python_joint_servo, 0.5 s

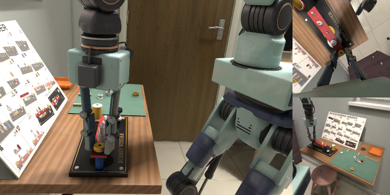R joints -6 41 3 95 -3 44 -36, 554 78 876, 0 0 -100, -73 68 0, 29. Torso joints 361. Base. Camera 689 492 1137, -46 -81 -35, -88 47 7
arm.servo_j([-0.112, 0.719, 0.048, 1.655, -0.046, 0.773, -0.636])
arm.gripper.move(0.029)
torso.move(0.361)
base.move(0.000, 0.000, 0.000)

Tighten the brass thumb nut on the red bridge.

arm.servo_j([0.077, 0.740, 0.312, 1.659, -0.299, 0.791, -1.513])
